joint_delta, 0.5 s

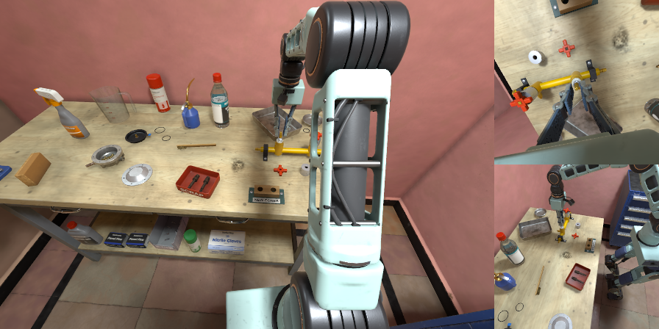R joints 5 34 -1 78 0 68 3, 593 -57 130, 0 0 -100, 16 99 0, 18. Torso joints 354. Camera 0 128 591, 68 -6 -73, -9 -100 0

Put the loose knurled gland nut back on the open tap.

R504486500492500522496501
